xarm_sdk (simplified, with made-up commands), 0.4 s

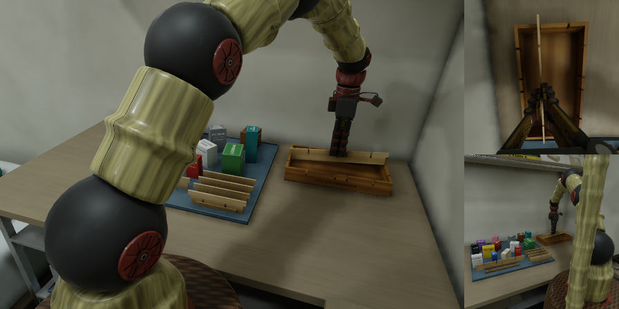R 644 -418 75, -1 -3 -100, -98 18 0, 3. Base. Camera -209 -159 515, 87 7 -49, 9 -100 1
arm.set_servo_cartesian([644.3, -418.2, 75.4, 179.8, -1.6, -100.5])
arm.set_gripper_position(21)
base.move(0.0, 0.0, 0.0)

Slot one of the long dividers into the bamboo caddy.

arm.set_servo_cartesian([643.9, -419.1, 69.6, 179.7, 0.2, -100.5])
arm.set_gripper_position(1)
base.move(0.1, -0.1, 0.0)
